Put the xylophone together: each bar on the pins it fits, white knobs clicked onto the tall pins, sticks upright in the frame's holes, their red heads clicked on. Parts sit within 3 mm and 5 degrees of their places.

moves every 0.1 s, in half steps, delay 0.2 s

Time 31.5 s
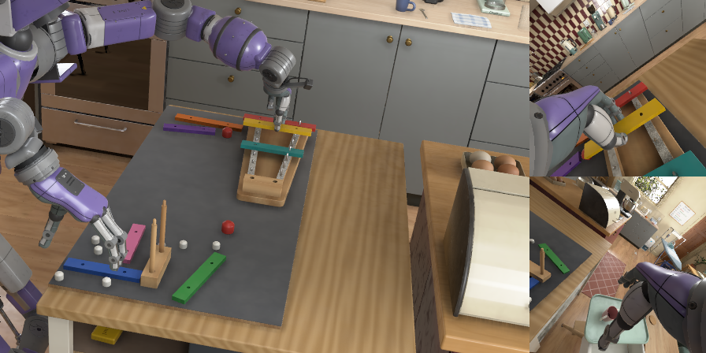C529 R450670487500600500599500486096t515488623i521606624m504606625r487607622e372671483 L532704697500600499487499401023t515472624i524434626m506434626r489458557e458639694

L500520500
L500524500
L500522500
L500514500
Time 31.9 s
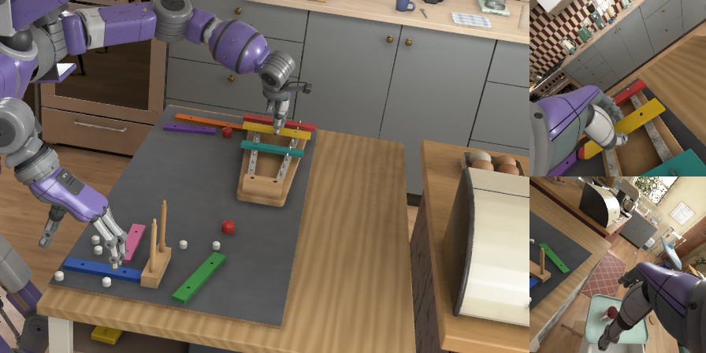C529 R450670487500600500599500486096t515488623i521606624m504606625r487607622e372671483 L532708697500600499487499401023t515472624i524434626m506434626r489458557e459641694

hold
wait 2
Lt500496499i499502499m500502499
Lt501500500i500501500m500501500
Lt500501500i500499500m500499500
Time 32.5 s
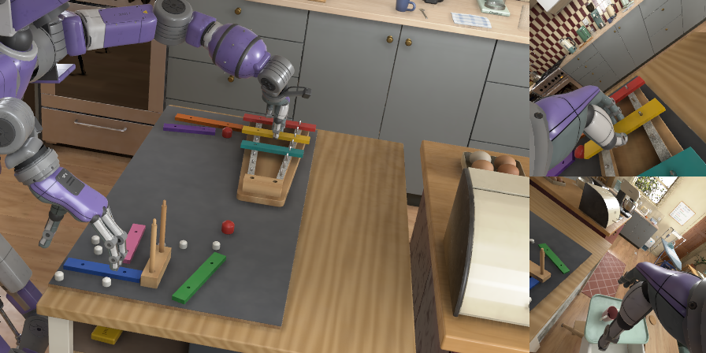C529 R450670487500600500599500486096t515488623i521606624m504606625r487607622e372671483 L532709697500600499487499401023t515472624i524434626m506434626r489458557e459642694

Lt500501500i500498500m500498500
Lt500502500i500497500m500497500
Lt500502500
Li500498500m500498500r500501502
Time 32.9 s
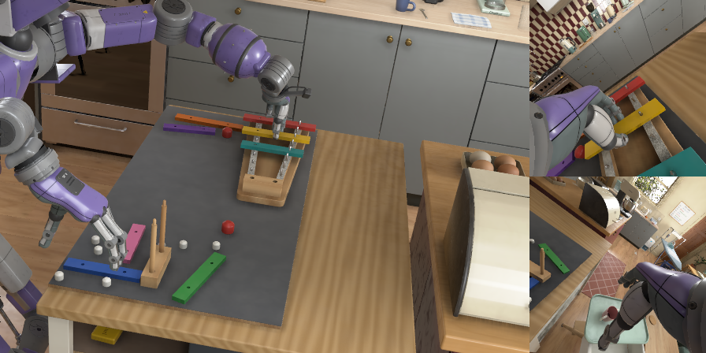C529 R450670487500600500599500486096t515488623i521606624m504606625r487607622e372671483 L532709697500600499487499401027t515474624i524432626m506433626r489458557e459642694

Lr500501505
Lr500501506
Lr501501505
L494490504i500501500r501501503
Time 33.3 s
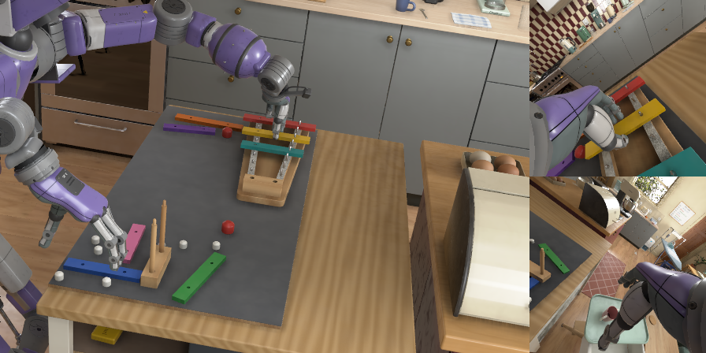C529 R450670487500600500599500486096t515488623i521606624m504606625r487607622e372671483 L532709697500600499487499401031t515476624i524430626m506430626r489459562e459642694

L484470508m500501500r500500502
L462464522t500503500i500498500m500498500
L434478538500502500500i500497500r500500501e444478570
L414496550e428490582
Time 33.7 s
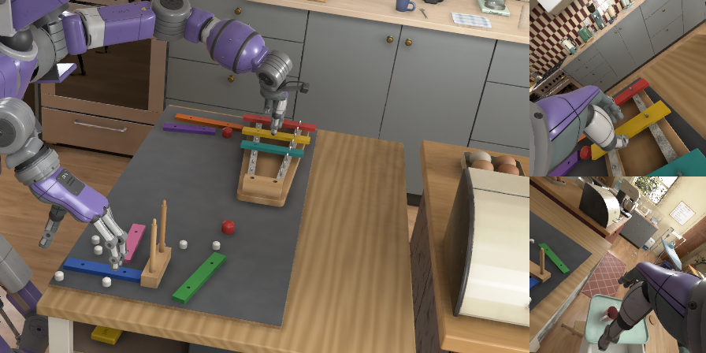C529 R450670487500600500599500486096t515488623i521606624m504606625r487607622e372671483 L528704699500600499487499401031t515477624i524430626m506430626r490460565e455639699

L408506554500502500500e420502580
L410508554
L410510552500502502500
L408514552
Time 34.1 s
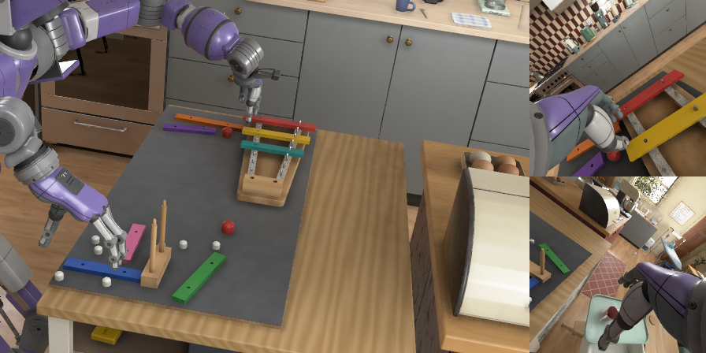C529 R450669487500600500599500486096t515488623i521606624m504606625r487607622e371671483 L509704710501600500485500401036t515479624i524428626m506428626r490460566e438639716

L408518552500502502500
L426526542
L452534528
L474530516
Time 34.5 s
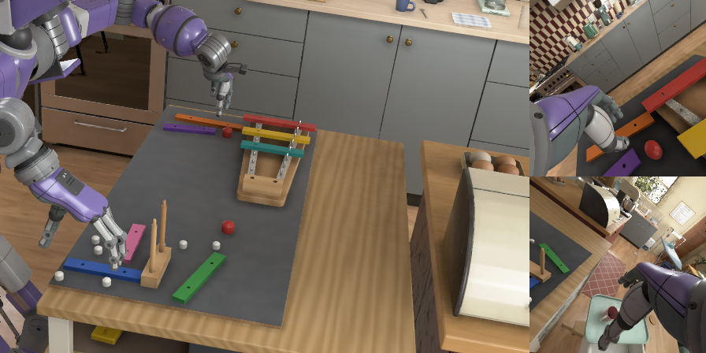C529 R450670487500600500599500486096t515488623i521606624m504606625r487607622e371671483 L490708721500600500484500401036t515479624i524428626m506428626r490460566e419646727

L492514506500500500500
hold
L500500500
hold
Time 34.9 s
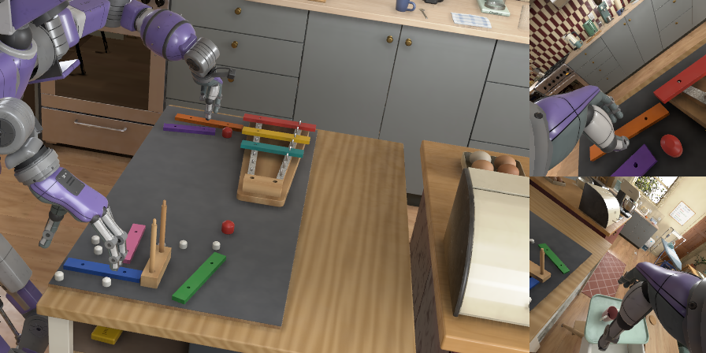C529 R450670487500600500599500486096t515488623i521606624m504606625r487607622e371671483 L487712723500600500484500401036t515479624i524428626m506428626r490460566e415647728

L500506500
L500518500
L500526500502500500500t500494500i500506500m500506500
L500526500
L500520500t500494500i500506500m500506500
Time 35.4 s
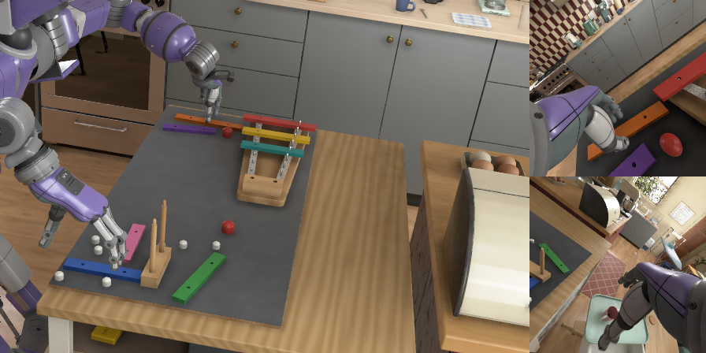C529 R450670487500600500599500486096t515488623i521606624m504606625r487607622e371671483 L487716723500600500484500401033t515478624i524429626m506430626r490460566e416648728

Lt500495500i500507500m500506500
Lt500501500i500504500m500501500
Lt500495499i499502499m500502499
Lt501490498i499502499m500503498r500500497
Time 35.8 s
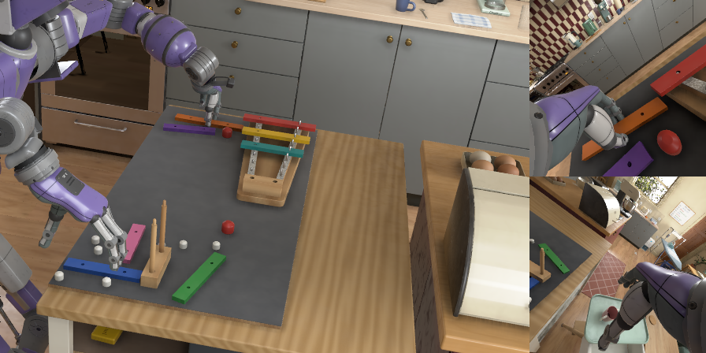C529 R450670487500600500599500486096t515488623i521606624m504606625r487607622e371671483 L487718723500600501484501401024t515475625i524436626m506435626r490460566e417648727

hold
Li500505499m500505498r500500497
L500488500r500500497
L500462500r500500497
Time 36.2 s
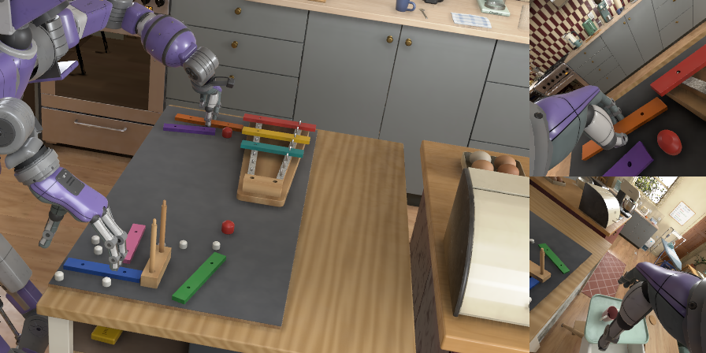C529 R450670487500600500599500486096t515488623i521606624m504606625r487607622e371671483 L487718723500600500484500401023t515473625i524435626m507435626r490460563e417648727

L500434498r500500497
L502412498
L518414494r500499498
L544430486
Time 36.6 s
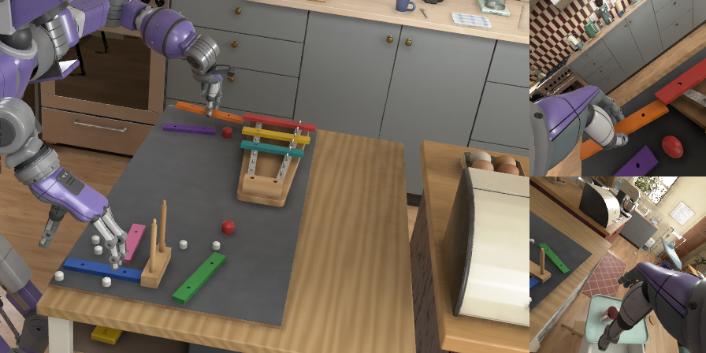C529 R450670487500600500599500486096t515488623i521606624m504606625r487607622e371671483 L487705723500600500484500401023t515473625i524435626m507435625r490460559e414647728

L570458478500498500500
L586492472r500499499
Re500500498 L596510466500498500500e594472450
L598516466500496500500e594476440
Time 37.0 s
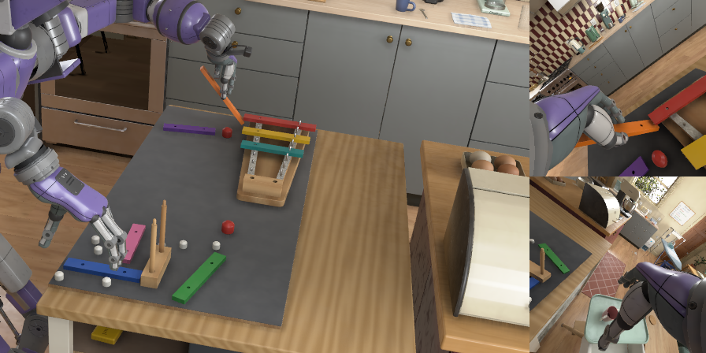C529 R450670487500600500599500486096t515488623i521606624m504606625r487607622e371671483 L503696718500600500485500401014t516468624i524440625m507438624r490458558e427642723

L596516468t500497499i500502500m500503500e588486434
L592516468502498498500t499502501i500501500m500500501r500502509
L558512482t499500501i500503500m500502501
L520504494i500503500m500503501
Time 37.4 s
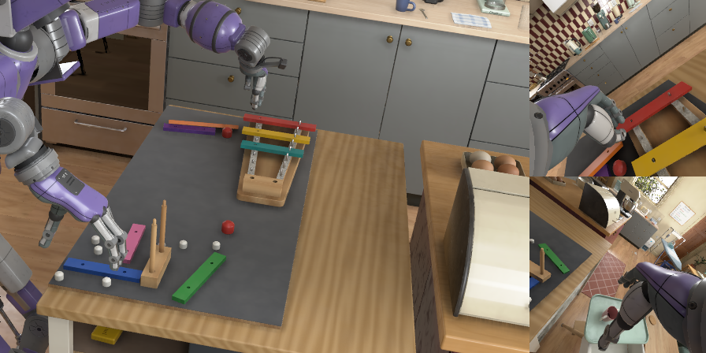C529 R450670487500600500599500486096t515488623i521606624m504606625r487607622e371671483 L521699711499600500487500401009t516465623i524441625m506441624r490459560e447639708

Lt499497501i500503501m500504501
L498500502500500500500t500496500i500504500m500505500
Lt500496500i500505500m500506500
L502502498t500495500i500505500
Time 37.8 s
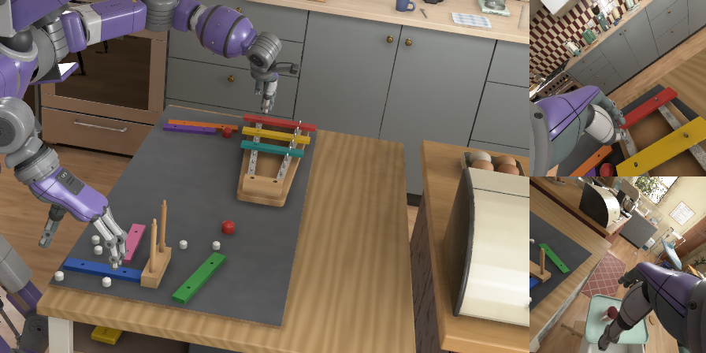C529 R450670487500600500599500486096t515488623i521606624m504606625r487607622e371671483 L524699711500600501487501401002t515463624i524446625m507446626r490460566e449639706

L492502480500506500500t500496500
L478502456500514500500t500499500i500499500m500497500
L466504430500522500500t500507500i500491500m500491500
L458506412500528500500t500512500i500486500m500486500
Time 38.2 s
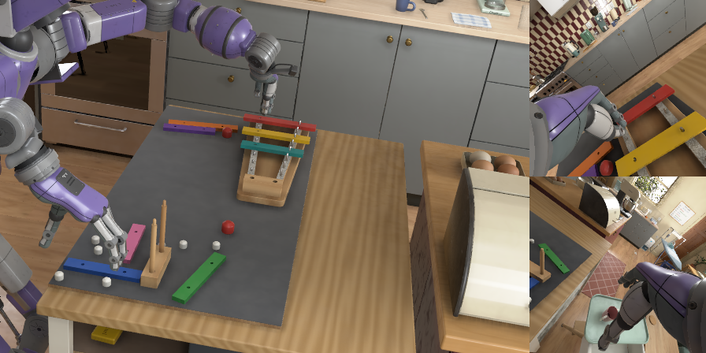C529 R450670487500600500599500486096t515488623i521606624m504606625r487607622e371671483 L522700706500600501482501402000t515460625i524448626m507448626r490460566e448639708

L454506402500530500500t500517500i500483500m500484500e492494508
L454506400498530500500t500513500i500487500m500488500e498492502
R500500500 L454508400498530502500e506494494
L452510400500530502500e512496490
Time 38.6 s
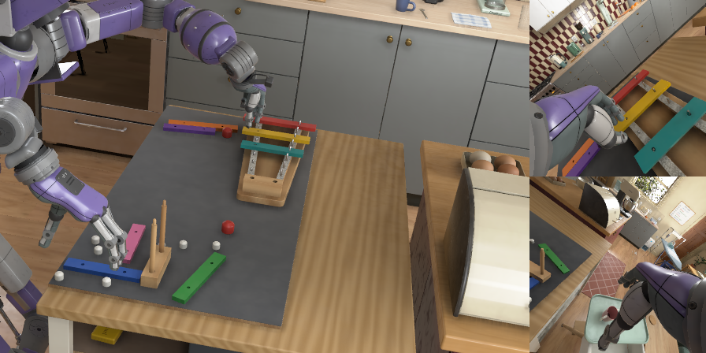C529 R450669487500600500599500486096t515488623i521606624m504606625r487607622e371670483 L512701686501600501461501408030t515476625i524431626m507430626r490460566e446638709

L454508400500530500500e518496482
L454508400498530502500e524494476
L454508400498532502500e528494468
L454506400498532502500e532494462
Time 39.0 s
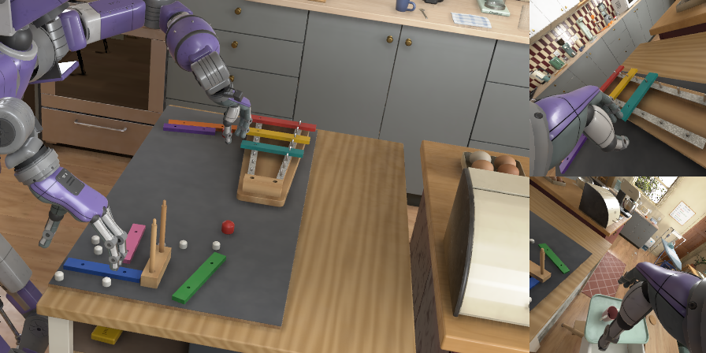C529 R450670487500600500599500486096t515488623i521606624m504606625r487607622e371670483 L501703661500600501439501421036t515478625i524428626m507428626r490460566e449637706

L454506400500530502500e536496454
L454508402500530500500e538494448
L454508400498532500500e538494440
L454508400498532502500e536496436
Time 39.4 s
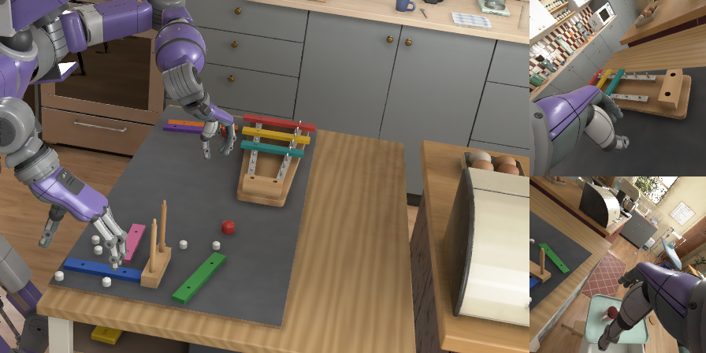C529 R450670487500600500599500486096t515488623i521606624m504606625r487607622e371671483 L491705639501600501422501438036t515478625i524428626m507428626r490460566e457636695

L452508400500530502500e538500424
L454508400500530500500e536500422
L454506400498532500500e528502418
L454504402498530500500e524504418
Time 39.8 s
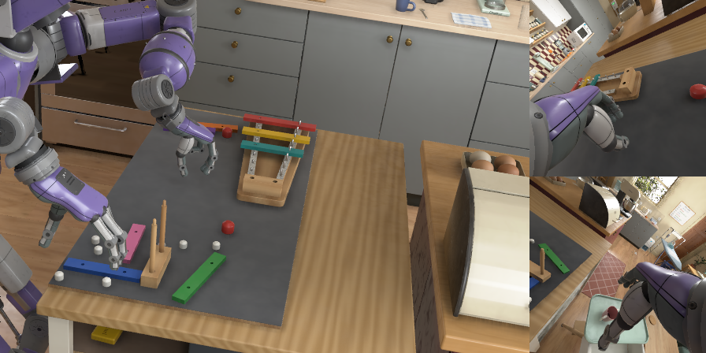C529 R450670487500600500599500486096t515488623i521606624m504606625r487607622e372671483 L480707617501600501409501458036t515478625i524428626m507428626r490460566e465635679

L454506400498530502500e520506412
L454510402500530502500e514506410
L454506398500532500500e508506406
L454508402498530500500e502508412
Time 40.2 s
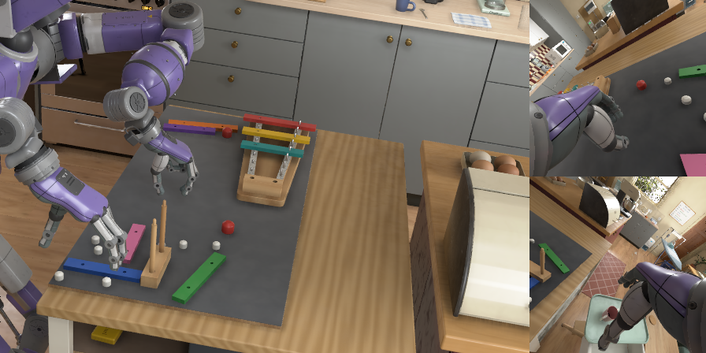C529 R450670487500600500599500486096t515488623i521606624m504606625r487607622e372671483 L471707598500600501403500477036t515478625i524428626m507428626r490460566e470636659

L454510404498530502500e496512414
L456508402498530500500e492512416
L462514420500526500500e490516430
L472520440500520500500e494524454
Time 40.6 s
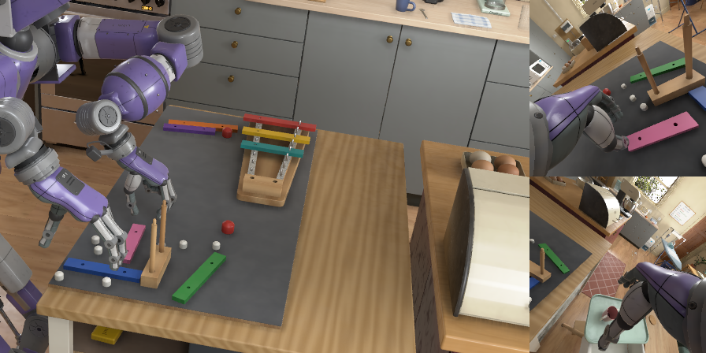C529 R450670487500600500599500486096t515488623i521606624m504606625r487607622e372671483 L460710574500600500400500502036t515478625i524428626m507428626r490460566e469638639

L484514466498512500500e496524476
hold
hold
hold
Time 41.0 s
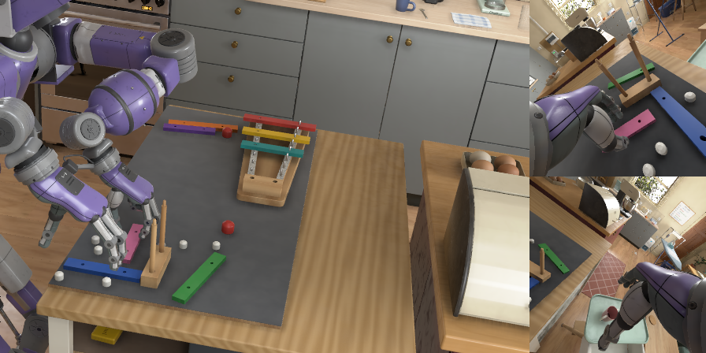C529 R450669487500600500599500486096t515488623i521606624m504606625r487607622e371671483 L457712568500600500400500510036t515478625i524428626m507428626r490460566e468642633

L504514498500498500500e502524502
L504526498t500496500i500504500m500504500e504544504
L502530500t500494500i500506500m500506500e502538502
L502524500t500494500i500506500m500506500
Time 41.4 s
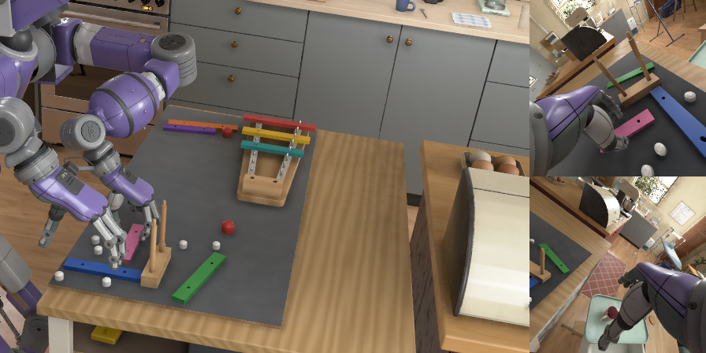C529 R450670487500600500599500486096t515488623i521606624m504606625r487607622e371671483 L458715567500600500400500509034t515478625i524429626m507429626r490460566e468647633

Lt500495500i500506500m500506500
L500504500t500500499i500506500m500501500
Lt500496499i500502499m500502499r500500499
Lt501491497i499503498m499503498r500500497
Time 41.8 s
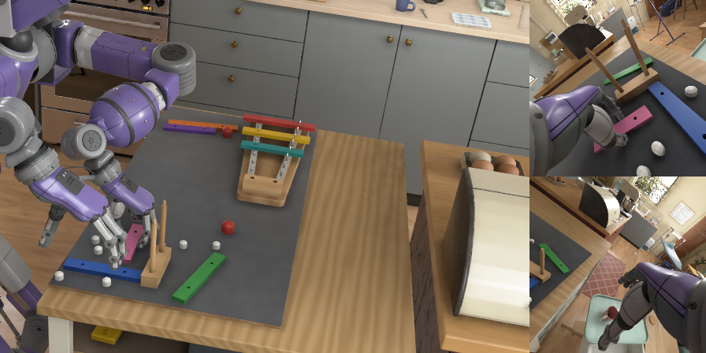C529 R450669487500600500599500486096t515488623i521606624m504606625r487607622e372671483 L458718567500600500400500509024t515474625i524435626m507435626r490460566e468650633

L498502500t501490498
Lm500503499r500500497
L502498502t500492499r500500497
L508484514500494500500t500493499i500504499r500500497
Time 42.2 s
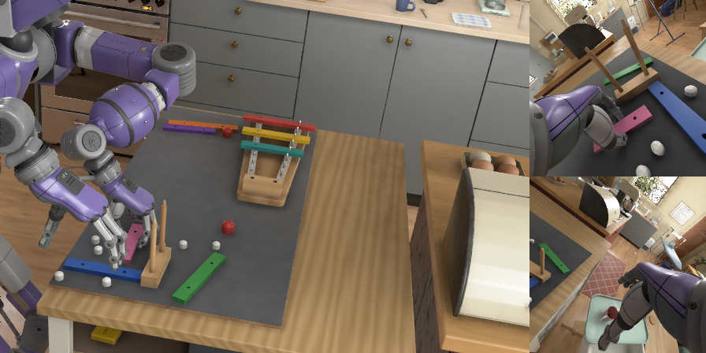C529 R450670487500600500599500486096t515488623i521606624m504606625r487607622e372671483 L458718567500600500400500509023t515473624i524434625m506435625r490460563e468650633

L514470530500486500500m500504499r500500497
L524468552500476500500
L534472572500468500500r500499498
L538476580500464500500e508484562
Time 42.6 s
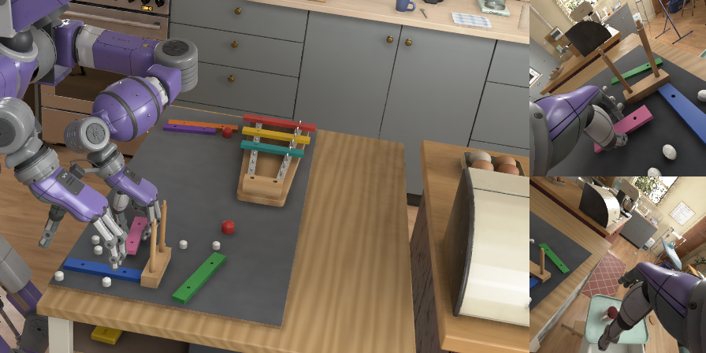C529 R450670487500600500599500486096t515488623i521606624m504606625r487607622e372671483 L461713574500600500400500499023t515473624i524435625m507434626r490460559e469648638

L538476580500462500500e504478560
L538478580502464500500t501492498r500499499e500456558
L538480580502464500500e494436552
L540480574500464500500e492450552
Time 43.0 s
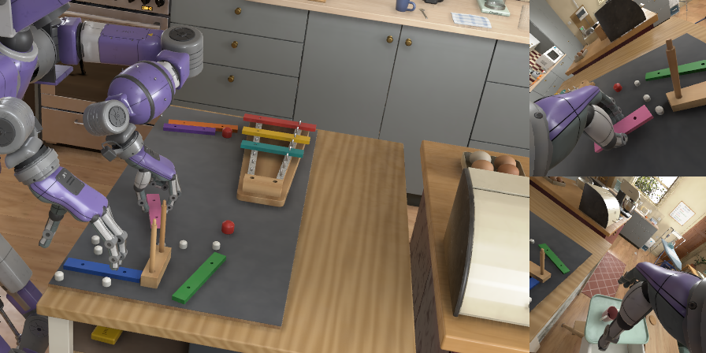C529 R450669487500600500599500486096t515488623i521606624m504606625r487607622e371671483 L469708591500600500404500472023t515473624i524435625m507434626r490459558e470642652

L544480572500464500500e492476558
L548484570502464500500e492482556
L552486568502464500500e486466544
L556490564502464500500e488476542
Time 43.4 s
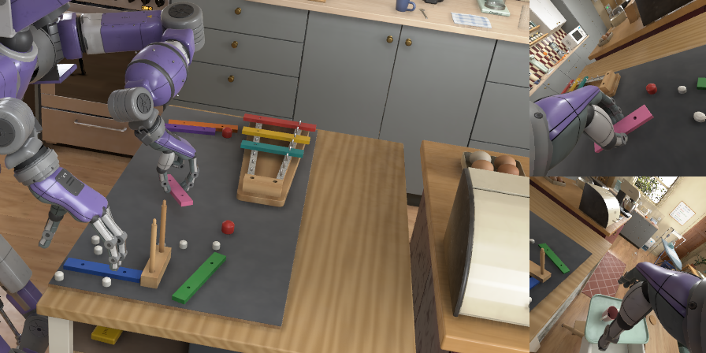C529 R450670487500600500599500486096t515488623i521606624m504606625r487607622e372671483 L480704609500600500417500444023t515473624i524435625m507434626r490458557e469634664

L560488560500462500500e490492536
L558494558500464500500e492500532
L562492556500464498500
L566494554502464500500
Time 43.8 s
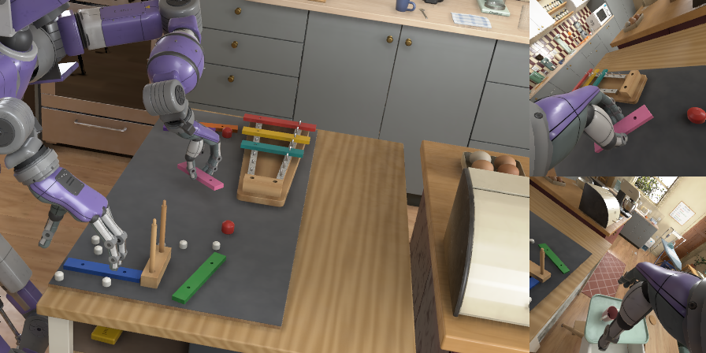C529 R450670487500600500599500486096t515488623i521606624m504606625r487607622e371671483 L493702622500600500436500423023t515473624i524435625m507434626r490458557e466631673

L568498552502464500500
L570498548500466498500
L574500548500464498500
L574500548500464500500
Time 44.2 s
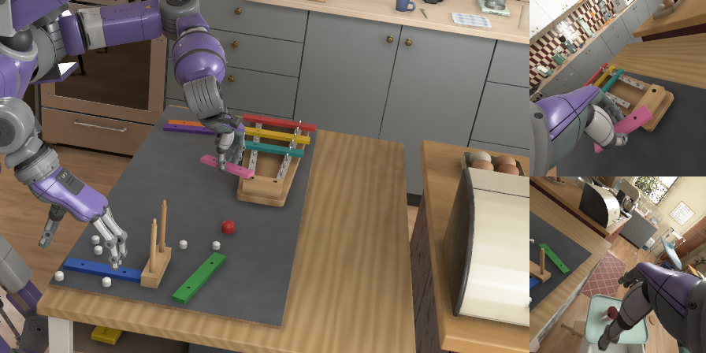C529 R450670487500600500599500486096t515488623i521606624m504606625r487607622e371671483 L506701632500600500456500410023t515473624i524435625m507434626r490458557e466633676

L570500544502466500500e508510476
L566500540502468498500e508510472
L556500534500474498500e508512474
L532508520500486498500e506514484
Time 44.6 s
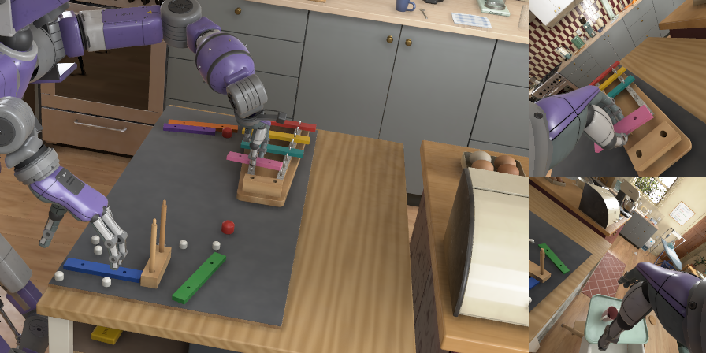C529 R450669487500600500599500486096t515488623i521606624m504606625r487607622e371671483 L522701642499600500481500402023t515473624i524435625m507434626r490458557e468636671

L510514506e502506494
L500512500e502504498
hold
hold
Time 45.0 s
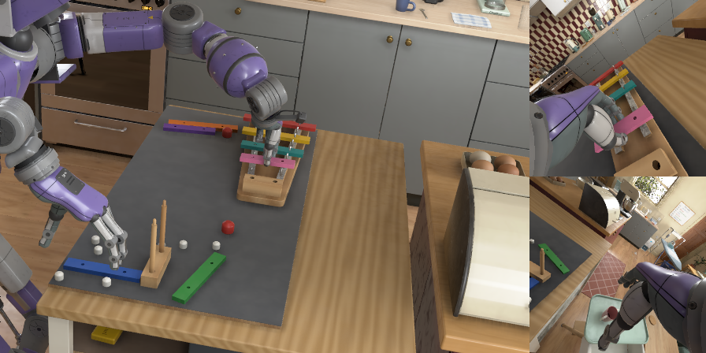C529 R450670487500600500599500486096t515488623i521606624m504606625r487607622e372671483 L526704645500600500488500401023t515473624i524435625m507434626r490458557e468638669

hold
L502500500500498502500
L504502498500498504500
L502502498500500504500
hold
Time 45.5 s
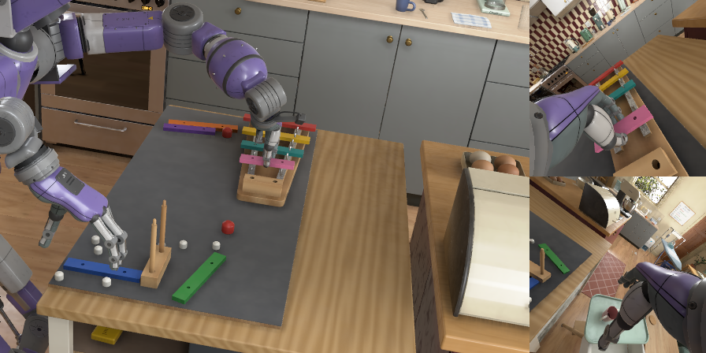C529 R450669487500600500599500486096t515488623i521606624m504606625r487607622e372671483 L526703645499600500488500401023t515473624i524435625m507434626r490458557e469639668

hold
hold
L500504500
L500512500
L500522500
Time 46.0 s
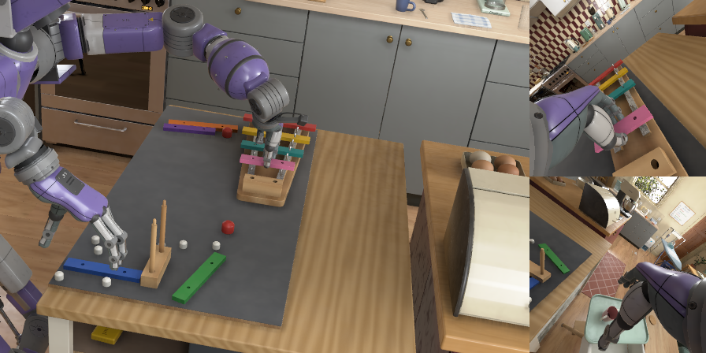C529 R450670487500600500599500486096t515488623i521606624m504606625r487607622e372671483 L526704645498600500488500401023t515473624i524435625m507434626r490458557e469639667

L500526500
L500524500
L500514500
hold
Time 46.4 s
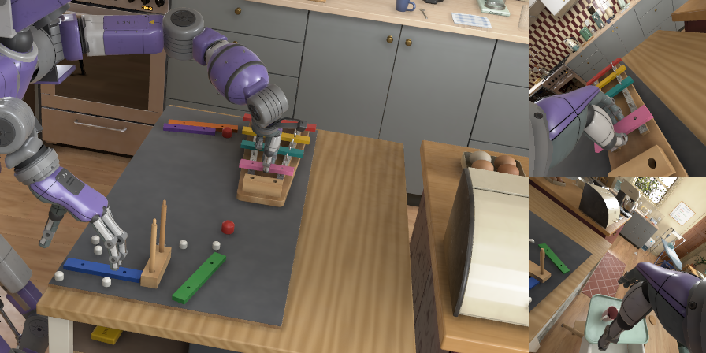C529 R450670487500600500599500486096t515488623i521606624m504606625r487607622e372671483 L526709645498600500488500401023t515473624i524435625m507434626r490458557e469642667

hold
Lt501494499i499503500m500503499
Lt500498500i500501500m500501500
Lt500501500i500499500m500499500
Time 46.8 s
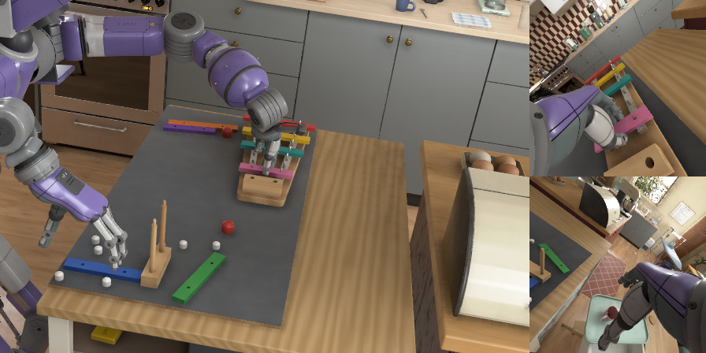C529 R450670487500600500599500486096t515488623i521606624m504606625r487607622e372671483 L526710645498600500488500401023t515473624i524434625m507434626r490458557e469642667

Lt500501500
Lt500502500i500498500m500498500
Li500498500m500498500
Lm500498500
